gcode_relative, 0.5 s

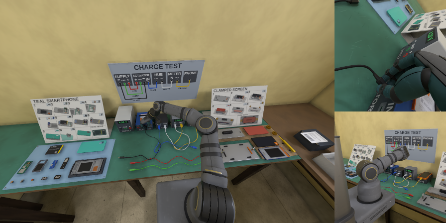R 530 251 47, 3 0 -100, -2 100 0, 6, tips 18 31 104, 20 50 105, 5 49 105. Base. Head -6 44. Camera 19 151 690, 72 -7 -69, -10 -99 0

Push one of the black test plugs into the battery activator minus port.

G91 G1 X-7.3 Y1.6 Z-0.4 A0.0 B0.0 C0.0 S0.0
M100 (thumb) -4.6 1.2 -1.0
M100 (middle) 0.4 3.8 2.7
